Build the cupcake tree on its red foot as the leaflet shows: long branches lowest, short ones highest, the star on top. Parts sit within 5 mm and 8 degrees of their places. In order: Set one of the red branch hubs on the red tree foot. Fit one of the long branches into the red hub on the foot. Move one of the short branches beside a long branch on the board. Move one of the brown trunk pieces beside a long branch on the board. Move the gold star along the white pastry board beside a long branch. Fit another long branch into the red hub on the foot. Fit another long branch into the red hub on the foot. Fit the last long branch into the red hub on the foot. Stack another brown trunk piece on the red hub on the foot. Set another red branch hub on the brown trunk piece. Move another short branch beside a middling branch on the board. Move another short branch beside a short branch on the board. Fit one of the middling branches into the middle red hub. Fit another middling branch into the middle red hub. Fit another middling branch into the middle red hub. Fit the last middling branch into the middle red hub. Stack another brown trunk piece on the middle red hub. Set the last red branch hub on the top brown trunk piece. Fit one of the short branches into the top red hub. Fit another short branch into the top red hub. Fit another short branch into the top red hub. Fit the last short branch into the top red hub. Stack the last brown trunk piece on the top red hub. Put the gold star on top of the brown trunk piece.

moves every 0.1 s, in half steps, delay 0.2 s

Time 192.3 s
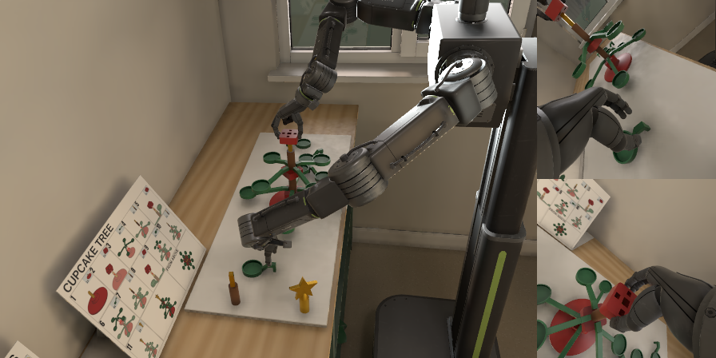C535 R502678565501600498403501524047t513510605i520568605m505569605r492535547l482535543e552603625 L485728491499600500484500401036t513485604i520437605m505436605r492467555l482467550e536640453

hold
hold
R504508501
R504520501498498499500
R504530500
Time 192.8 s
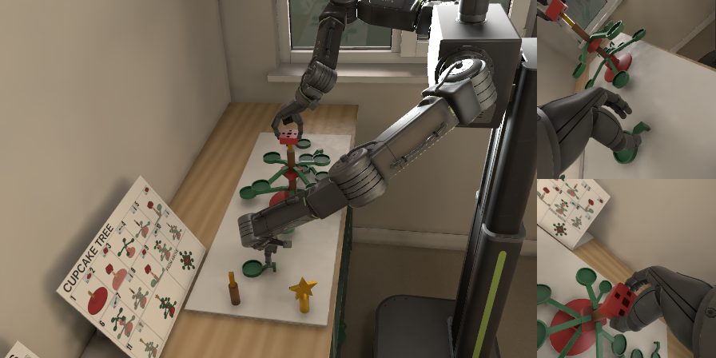C535 R502678565501600498403501524047t513510605i520568605m505569605r492535547l482535543e552603625 L485728491499600500484500401036t513485604i520437605m505436605r492467555l482467550e536640452

R504536501500496500500
R504536501500496500500
R504530501
R504522500
